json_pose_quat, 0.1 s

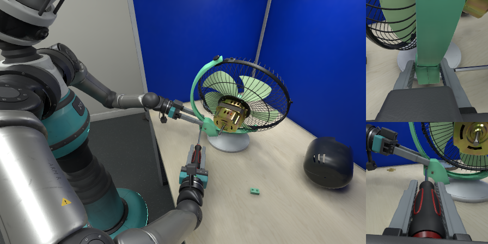R 421 -116 79, 46 89 1, 89 -46 -8, 30. L 495 37 90, 84 -42 -35, -45 -89 0, 38. Camera 256 -515 507, 22 78 -58, 95 -30 -3
{"right": {"position": [0.421, -0.116, 0.079], "rotation": [0.392, -0.615, -0.342, -0.593], "gripper": 0.030}, "left": {"position": [0.495, 0.037, 0.090], "rotation": [0.130, 0.799, -0.191, 0.555], "gripper": 0.038}}

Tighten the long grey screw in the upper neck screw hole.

{"right": {"rotation": [0.228, -0.502, -0.494, -0.672], "gripper": 0.000}, "left": {"position": [0.493, 0.035, 0.090], "rotation": [0.136, 0.797, -0.195, 0.555], "gripper": 0.026}}
